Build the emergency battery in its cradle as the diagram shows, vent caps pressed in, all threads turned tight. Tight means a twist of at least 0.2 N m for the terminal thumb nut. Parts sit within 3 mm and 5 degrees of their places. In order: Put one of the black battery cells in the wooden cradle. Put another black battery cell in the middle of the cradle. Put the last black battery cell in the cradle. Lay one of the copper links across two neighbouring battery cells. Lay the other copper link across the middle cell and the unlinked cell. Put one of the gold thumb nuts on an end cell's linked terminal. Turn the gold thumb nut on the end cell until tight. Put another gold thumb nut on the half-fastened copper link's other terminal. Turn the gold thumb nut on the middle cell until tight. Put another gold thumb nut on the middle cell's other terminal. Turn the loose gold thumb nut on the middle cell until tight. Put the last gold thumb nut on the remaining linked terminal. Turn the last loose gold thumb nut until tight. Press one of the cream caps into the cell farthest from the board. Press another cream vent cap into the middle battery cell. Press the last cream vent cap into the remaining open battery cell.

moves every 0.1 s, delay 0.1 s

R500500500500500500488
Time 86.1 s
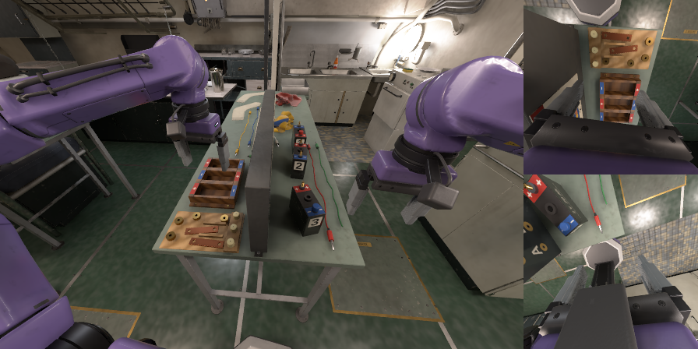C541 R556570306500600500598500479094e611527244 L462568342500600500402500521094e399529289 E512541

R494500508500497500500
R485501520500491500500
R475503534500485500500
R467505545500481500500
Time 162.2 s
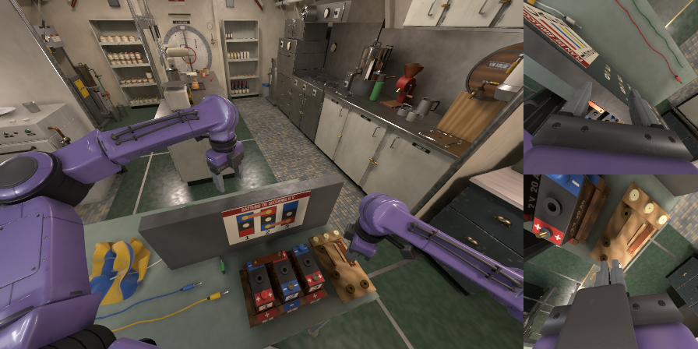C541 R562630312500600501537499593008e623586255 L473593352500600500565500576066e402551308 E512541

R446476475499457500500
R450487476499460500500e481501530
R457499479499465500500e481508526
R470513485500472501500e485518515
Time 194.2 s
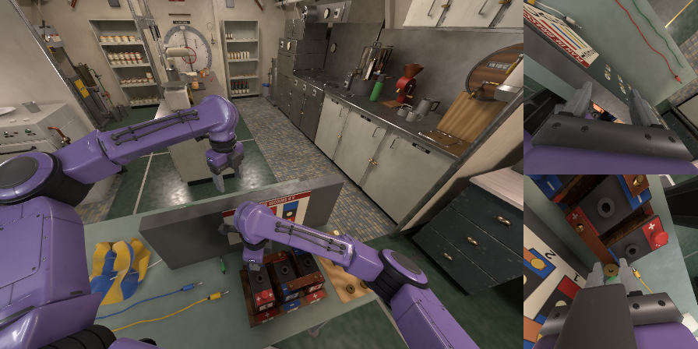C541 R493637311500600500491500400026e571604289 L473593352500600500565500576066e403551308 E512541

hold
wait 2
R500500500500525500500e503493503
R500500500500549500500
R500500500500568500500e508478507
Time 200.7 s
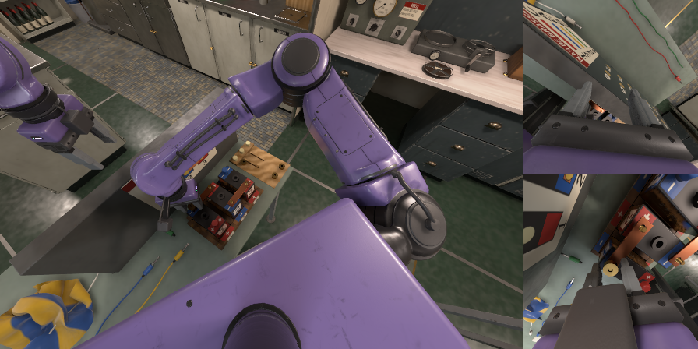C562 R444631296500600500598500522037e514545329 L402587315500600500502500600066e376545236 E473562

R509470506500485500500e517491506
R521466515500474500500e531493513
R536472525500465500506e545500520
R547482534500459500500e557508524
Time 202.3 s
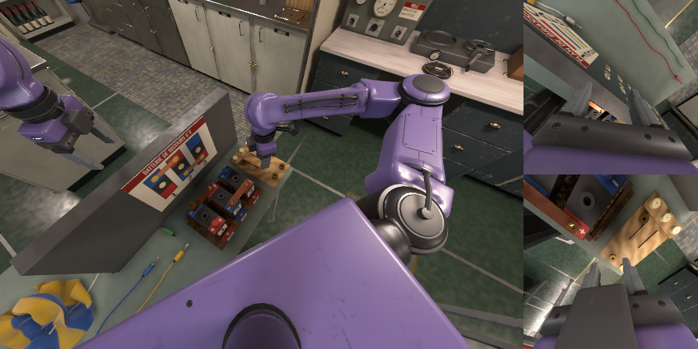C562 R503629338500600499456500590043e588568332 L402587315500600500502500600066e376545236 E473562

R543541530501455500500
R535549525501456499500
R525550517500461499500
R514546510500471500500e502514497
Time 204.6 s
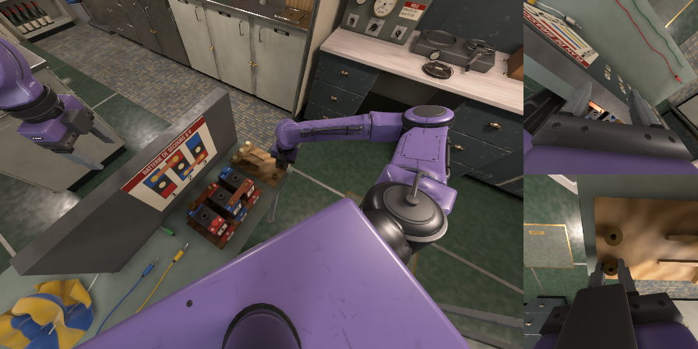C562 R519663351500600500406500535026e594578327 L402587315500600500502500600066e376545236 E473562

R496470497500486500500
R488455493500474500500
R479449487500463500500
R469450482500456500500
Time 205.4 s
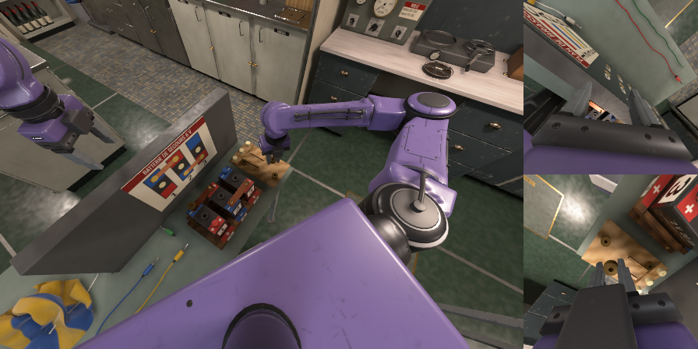C562 R504636341500600501408500462026e586572333 L402587315500600500502500600066e376545236 E473562

R451469471500454500500e453492522
R450472470500454500500e449493519
R449474470500454500500e445494517
R449475470500455500500e443496514
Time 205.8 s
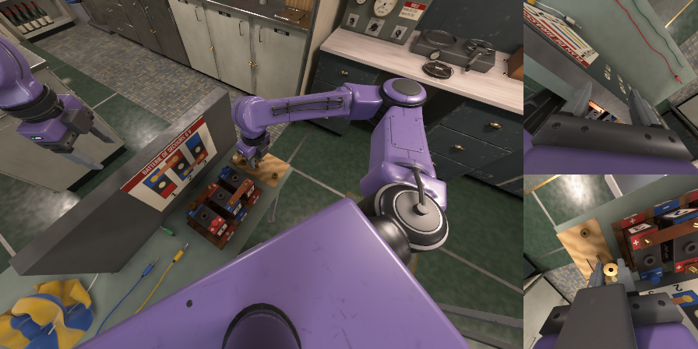C562 R489626333500600501437501423026e573569339 L402587315500600500502500600066e376545236 E473562

R449477469499455500500
R448480469499455500500
R448484469500455501500
R451494471500457501500e444508496
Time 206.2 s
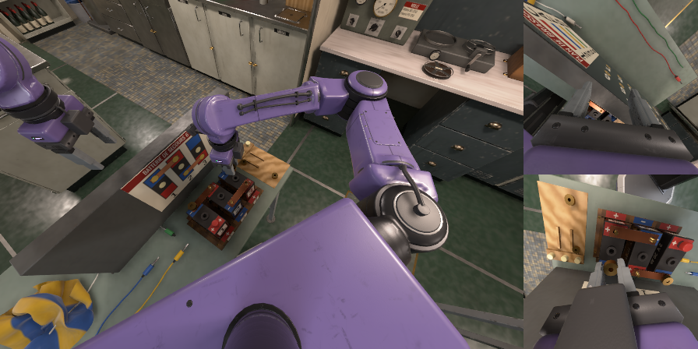C562 R469618321501600500494500400026e547568343 L402587315500600500502500600066e376545236 E473562

R457504474500461501500e453519494
R470517482500469501500
R483524490500478501500
R494523497500487501500
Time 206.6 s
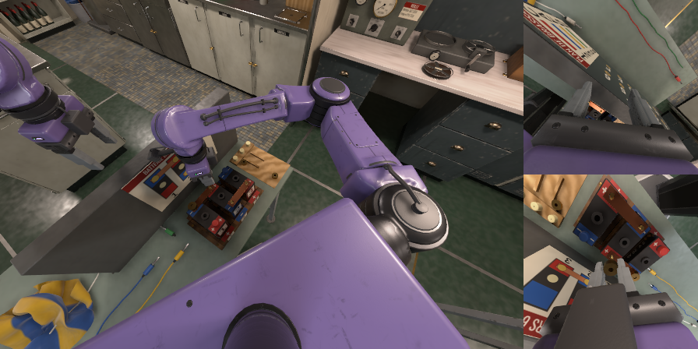C562 R456619313500600500535500406026e535572341 L402587315500600500502500600066e376545236 E473562

R499517500
hold
hold
R500501500
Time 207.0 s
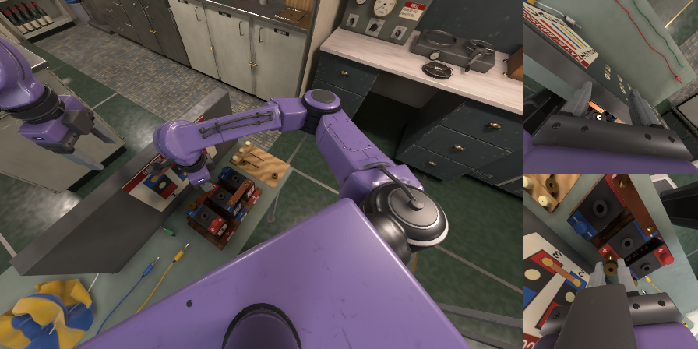C562 R454625312500600500545500411026e533578340 L402587314500600500502500600066e376545236 E473562

hold
hold
hold
hold
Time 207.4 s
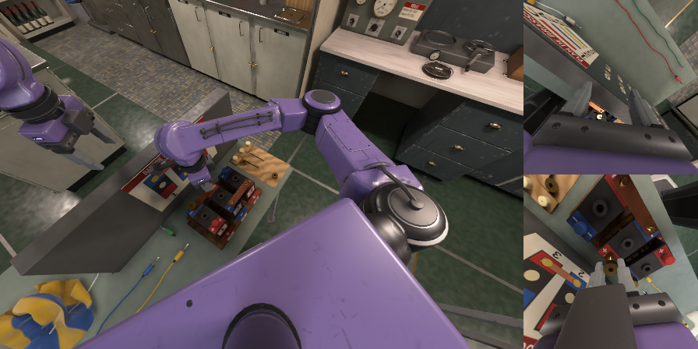C562 R454626312500600500545501411026e533578340 L402587314500600500502500600066e376545236 E473562

R500502500
R500505501500500499500
R500508501
R500510500
R500511500
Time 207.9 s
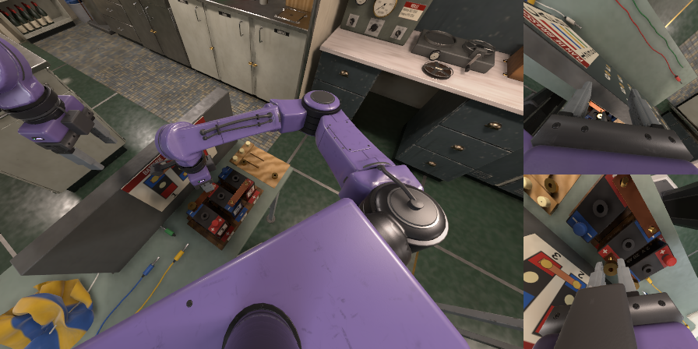C562 R454627312500600500545500411026e533579340 L402587315500600500502500600066e376545236 E473562

R500512500
R500508500
hold
hold
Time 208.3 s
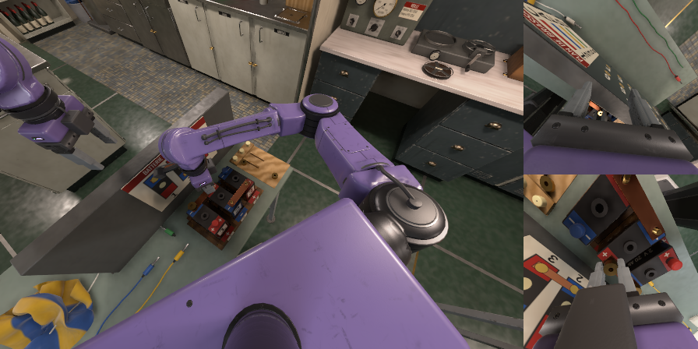C562 R454631312500600500545500411026e533581340 L402587315500600500502500600066e376545236 E473562

R500502500500525500500e501497501
R500502500500550500500
R500502500500570500500e501481503
R500502501500574500500e499478502
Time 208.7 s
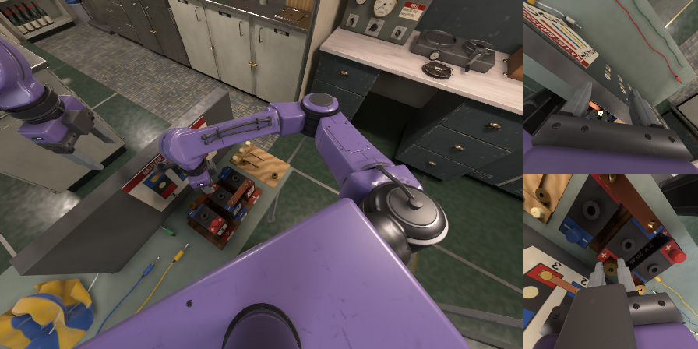C562 R454631313500600500512500401026e533577341 L402587315500600500502500600066e376545236 E473562

R501502501500575500500e501478502
R501502501500575500500e499476501
R501502501500576499500e498478500
R501502501500576499500
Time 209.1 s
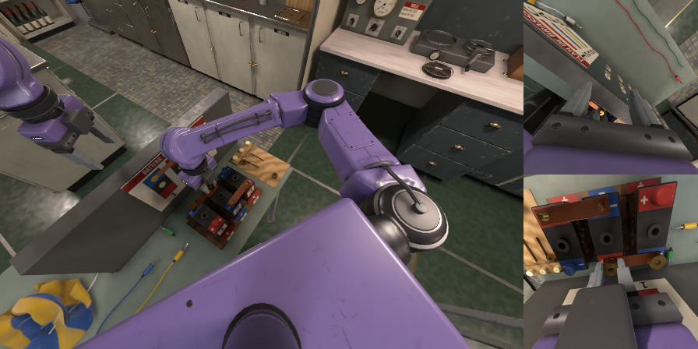C562 R454630313500600500431500428026e533569341 L402587315500600500502500600066e376545236 E473562

R501502501500576499500e496476498
R501502501500575499500
R501502500500575499500e498475497
R502502500500575499500e497476496
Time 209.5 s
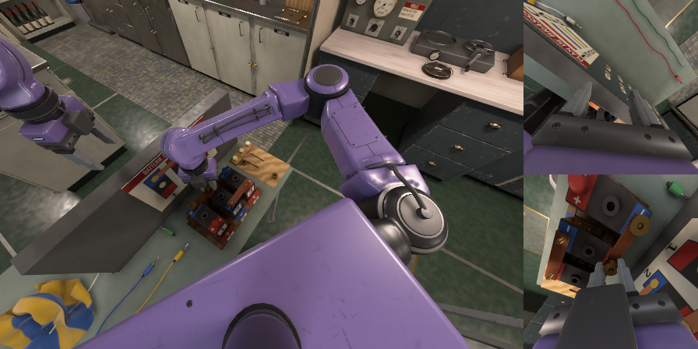C562 R454631313500600500400500510025e532560340 L402587315500600500502500600066e376545236 E473562

R502502500501576499500
R502502500500576499500e494474493
R502502500500576499500
R501502500500575500500e494475491
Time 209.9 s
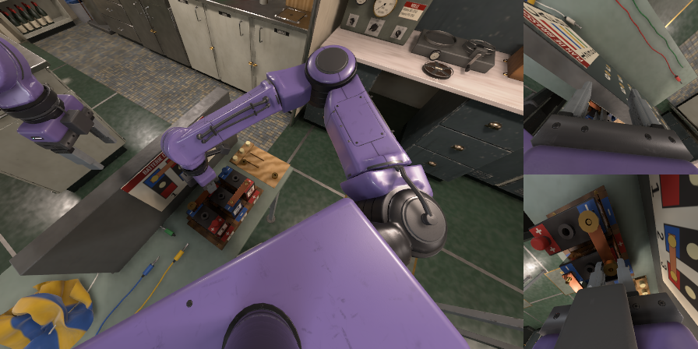C562 R455631313500600500446500584025e531551338 L402587315500600500502500600066e376545236 E473562

R501502500500575499500
R501502499500575499500e492474488
R501502499500576499500
R501501499500576499500e490473485
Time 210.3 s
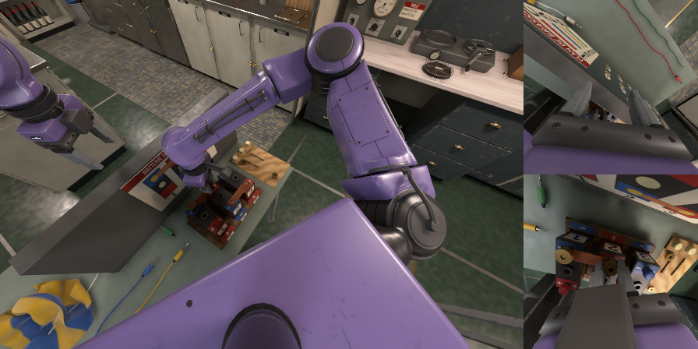C562 R454631313500600500532500595025e528541334 L402587315500600500502500600066e376545236 E473562

R501501499500576500500
R501501499500571500500e489475482
R501501500500550500500
R501501500500522499511
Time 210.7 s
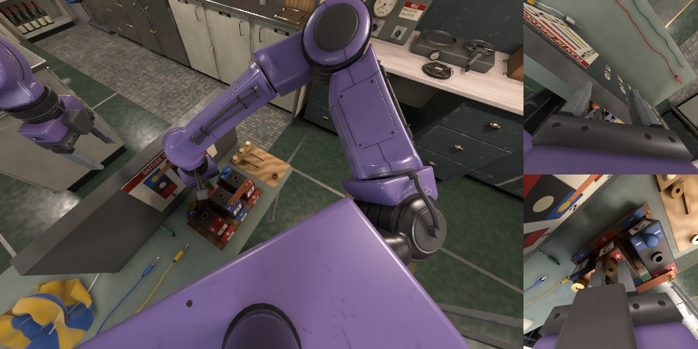C562 R454631312500600500593500536025e525533328 L402587315500600500502500600066e376545236 E473562

R501501500500484500500
R501501500500454500500e507519514
R500500500500436500500
R500500500500430500500e510530519
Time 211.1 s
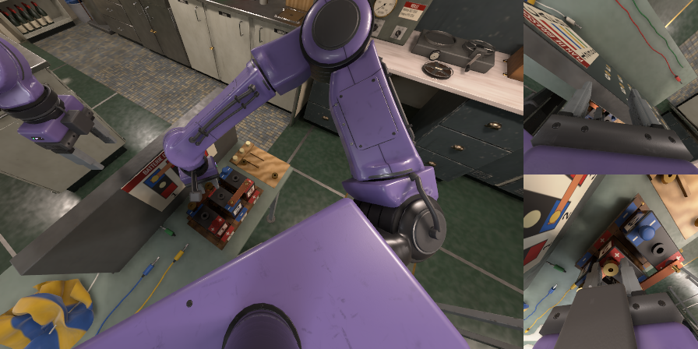C562 R455631312500600500584500554036e526537331 L402587315500600500502500600066e376545236 E473562

R500500500500429500500
R500500500500428500500e509530515
R500500500500428500500
R500500500500428500500e507528511
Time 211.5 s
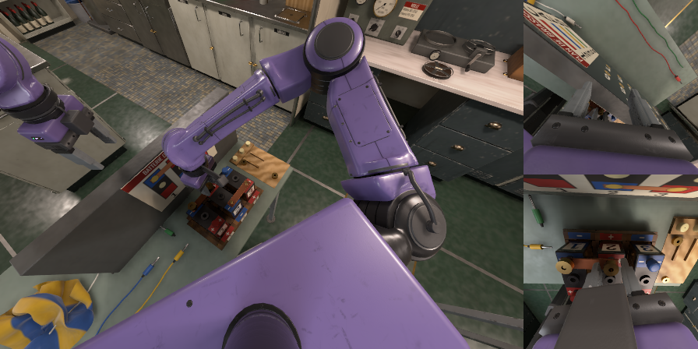C562 R455631312500600500525500597036e528544335 L402587315500600500502500600066e376545236 E473562

R500500500500428500500
R500500501500428500500e507527509
R500500500500428500500
R500500500500429500500e504527506
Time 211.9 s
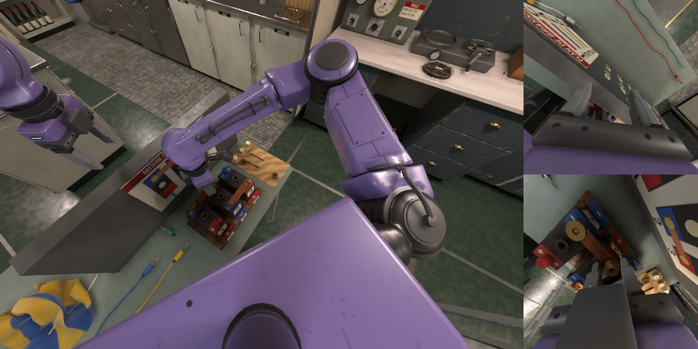C562 R455631312500600500433500575036e531555339 L402587315500600500502500600066e376545236 E473562

R500500500500429500500
R500500500500429500500e504526504
R500500501500428500500
R500500500500428500500e504527503
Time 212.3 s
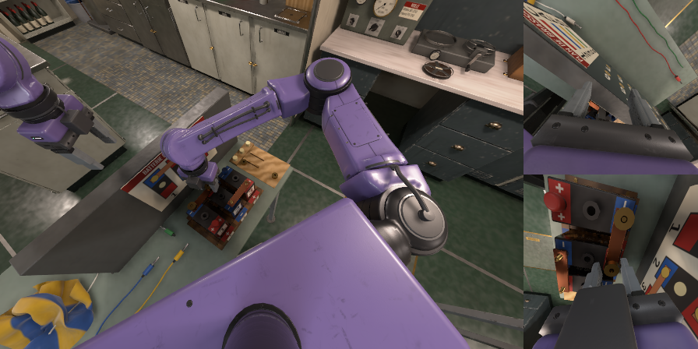C562 R455631312500600500400500498036e532564341 L402587315500600500502500600066e376545236 E473562

R500500500500428500500
R500500499499428500500e504527501
R500500500500428500500
R500500500499428500500e502525499
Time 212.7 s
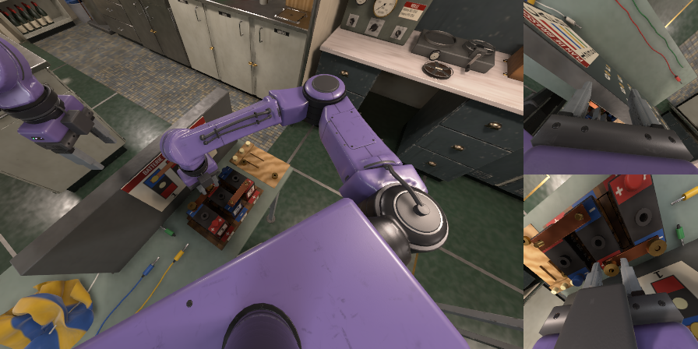C562 R455631312501600500437500422036e533573341 L402587315500600500502500600066e376545236 E473562

R500500500500429500500
R500500500499429500500e500525497
R500499500500428501500
R500500500499432501500e501524496
